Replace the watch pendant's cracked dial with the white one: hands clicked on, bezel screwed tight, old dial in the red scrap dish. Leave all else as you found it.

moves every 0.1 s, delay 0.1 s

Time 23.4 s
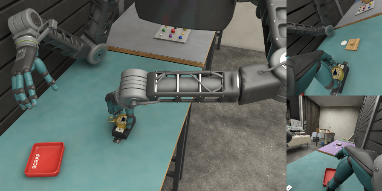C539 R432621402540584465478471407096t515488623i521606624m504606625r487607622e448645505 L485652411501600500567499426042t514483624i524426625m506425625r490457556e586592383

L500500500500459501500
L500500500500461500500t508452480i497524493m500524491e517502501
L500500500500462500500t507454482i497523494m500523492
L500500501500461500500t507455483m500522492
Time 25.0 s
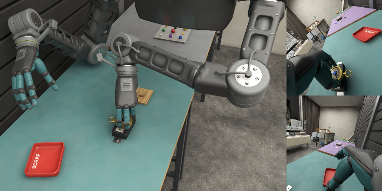C539 R432621402540584464478471407096t515488623i521606624m504606625r487607622e448645505 L485652410499600500484500599042t514483624i524425626m505425626r490457556e561601392

L500500500500487498500t501497500i500501500m500501500
Lt501502500i500498500m500498500
Lt501503500i500496500m499496500
Lt501509499i500491500m500492500r500501502
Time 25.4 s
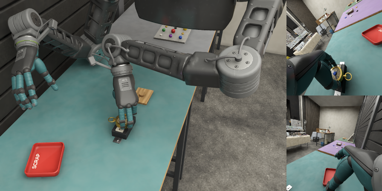C539 R432621402540584465478471407096t515488623i521606624m504606625r487607622e448645505 L485652410500600500473500596048t514486625i524423626m505422626r490457556e557596392

Lt501506500m501492500r500501505
Lt500502500i500498500m502498500r500503506
Lt500498500r500502506
Lt500497500i500503500r500501505
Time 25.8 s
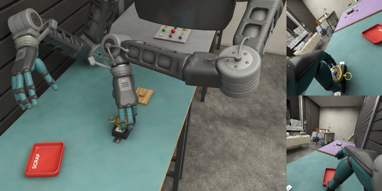C539 R432621402540584465478471407096t515488623i521606624m504606625r487607622e448645505 L485652410500600500473500596058t515490624i524417626m506417626r490460562e557596392

hold
L500499500500508500500t500502500i500497499m500497499e502485493
L500497500501523500500r500500501e508469485
L500496499501538500500i500497500
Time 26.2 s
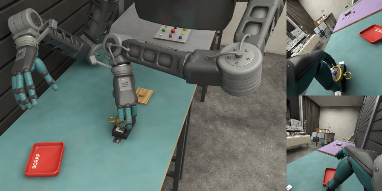C539 R432621402540584465478471407096t515488623i521606624m504606625r487607622e448645505 L484651410500600500496500600060t515491624i524416625m506415625r490460566e558590389

L500498499501549500500
L501499500500555500500
L501500500500557500500
L500500500501557500500e543475488
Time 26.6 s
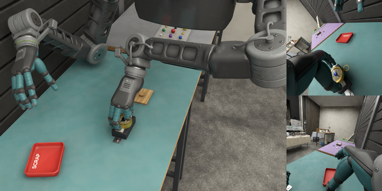C539 R432621402540584464478471407096t515488623i521606624m504606625r487607622e448645505 L485651410501600499571500571061t515491624i524415625m506415625r490460566e574579381

L500500500501556501500
L500499500501552501500e527471495
L500500500501544500500
L499499499501537500500e497463501
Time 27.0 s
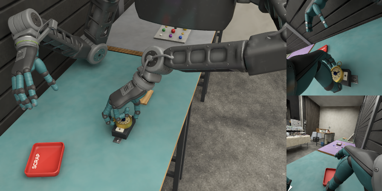C539 R432622402540584464478471407096t515488623i521606624m504606625r487607622e448645505 L485651411501600499599499513061t515491624i524415625m506415625r490460566e585567379

L499499500501533501500
L500499499501527501500
L499500498500520500500e487478505
L498500498500517500500e501505499
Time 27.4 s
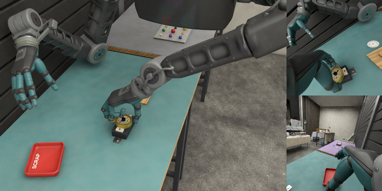C539 R432622402540584465478471407096t515488623i521606624m504606625r487607622e448645505 L484651410500600499595500469061t515491624i524415625m506415625r490460566e579553381

L500501501500518500500e513531494
L501500501500519500500e516541494
Re501500500 L501500501500520500500e512543497
L499500501500527500500e507552501
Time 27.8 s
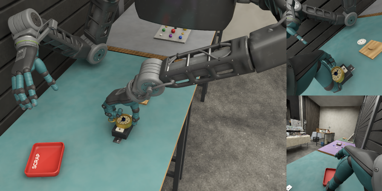C539 R432621402540584465479471407096t515488623i521606624m504606625r487607622e448645505 L484650411500600500584500446061t515491624i524415625m506415625r490460566e584568379

L500501500500535500500e495554505
L501502500500541500500
L500501500500548500500
L500499500500554500500e454508510
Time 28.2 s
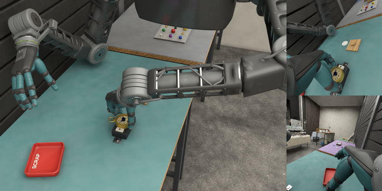C539 R432621402540584465478471407096t515488623i521606624m504606625r487607622e448645505 L485651411500600500539500408061t515491624i524415625m506415625r490460566e578585382

L500500500500557500500
L500500500499558500500t500498500e447495516
L500501500499557499500t501489500i499505500m500505500r500499499e452497519
L500502500499555499500t500498500i500501500m500501500r500499500e459510522
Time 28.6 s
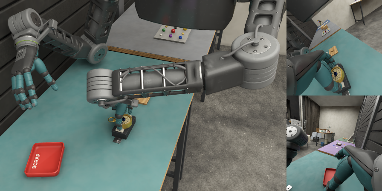C539 R432621402540584465478471407096t515488623i521606624m504606625r487607622e448645505 L485651411499600501447501415053t515486624i524418625m506417625r490460565e557585388

L500503500499549499500t501487499i499507500m500507500r500500499
L500503500499540500500t499501500i500507500m500507500r500500501
L501501499498523500500t500496500i500502500m500502500
L501501500t500479496i500508499m500507498r500500499
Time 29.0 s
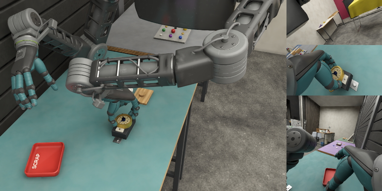C539 R432621402540584465479471407096t515488623i521606624m504606625r487607622e448645505 L485651411500600501414500449048t516485624i523422625m506422625r490460566e547587394

Lt503458486i498518496m499516495r500500497
Lt505448477i498524493m499522492
Lt505451478r500500497
L501500501500496500500t505448476i497528492m500526491r500500497
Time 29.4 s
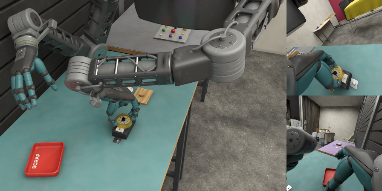C539 R432621402540584465478471407096t515488623i521606624m504606625r487607622e448645505 L484652410500600500414500449042t516481624i524424625m505424624r490460563e547586394

L501500501500482500500t505450478i497527493m500525492
L501501501499466500500t504455482i498523494m500521493r500499497
L501501501499453500500t503462487i498519496m501517495
L501501501500446500500t502469491i498514497m501513496r500499497e540511483
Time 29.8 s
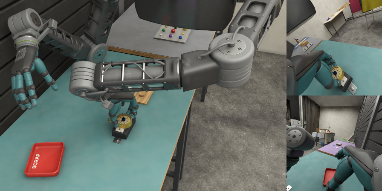C539 R432621402540584464479471407096t515488623i521606624m504606625r487607622e448645505 L484651410500600500445499417042t516482624i525424625m505424625r490459559e555590391

L501502501500443500500t501476494i498511498m501510497
L500502501500442500500t501480496i498508499m500508499r500499498e551508485
L500502501500442500500t502482497m500507499
L500502501500444500500t503477495i498510498m500510498r500499499
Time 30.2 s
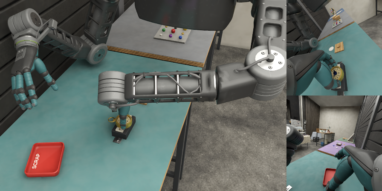C539 R432621402540584464479471407096t515488623i521606624m504606625r487607622e448645505 L485651410501600499526499404044t515483624i524424625m506424625r490458556e575593384

L500501501500449501500t504469491i498514497m500514496e544498494
L500501501500453501500t505461487i498518496m500517495
L499501501500456501500t505456484i498521495m500519494
L499501501500460501500e521499499
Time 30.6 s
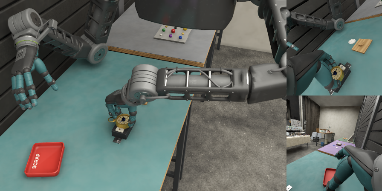C539 R432622402541584465478471407096t515488623i521606624m504606625r487607622e448645505 L485651410500600500587499451043t515482624i525425625m506424624r490457556e591592382

L499501501500462501500
L499501501500461500500t505460486i497518496m500517495
L499501501500460500500t505464489i497516497m500515496
L499501501499459500500t505469491i497514497m500513496
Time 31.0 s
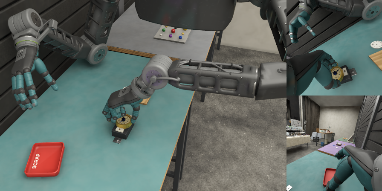C539 R432621402540584464478471407096t515488623i521606624m504606625r487607622e448645505 L485651410501600500600499500042t514482624i525425625m506424625r490457556e595595384

L499502501499455500500t506472493i497511498m500511497
L499502500499448500500t508475494i497509498m500510497
L499501501499443500500m500510498
L498501501499443500500t504474494i498512498m500511498e456529520
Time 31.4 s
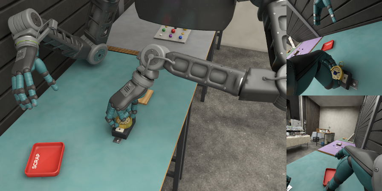C539 R432622402540584465478471407096t515488623i521606624m504606625r487607622e448645505 L485652410500600501565499576043t517482624i524424625m506424625r490457556e587608390

L498501501499450500500t504467490i498516497m500514496
L499500501499460500500t504462488i498519496m500517495
L499501501499465499500t505462487e469513518
L498501501500467499500e466484500
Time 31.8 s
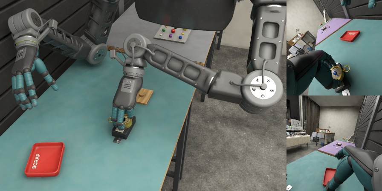C539 R432621402540584465478471407096t515488623i521606624m504606625r487607622e448645505 L485652410500600501517499599043t516482624i524424625m506424625r490457556e572616398

L498501500500469500500t505463488e462451482
L499501499499470500500e462441482
L500500499499477499500t506465489i497518496e472458491
L500500499500488499500t506467490i497517497m500516496
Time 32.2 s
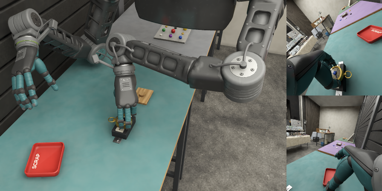C539 R432622403540584465478471407096t515488623i521606624m504606625r487607622e448645505 L485652411500600500474500597043t515482624i524424625m506424625r490457556e558597392

Lt506468491i497516497m500515496
Lt505469491m500514496
Lt503470492i498515497
Lt501484497i499508499m500507498
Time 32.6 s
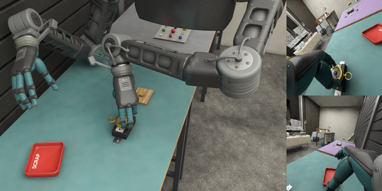C539 R432621402540584465478471407096t515488623i521606624m504606625r487607622e448645505 L485651410500600500473500596045t517483625i523423625m505424625r490457556e557597392

Lt499500500i501500500m500501500
Lt500502500i500498500m500498500
Lt500503500i500496500m500496500
Lt500507500i500493500m501493500r500501502
Lt499505500i500496500m501495500r500502506
Lt499502500i500499500m501499500r500503507
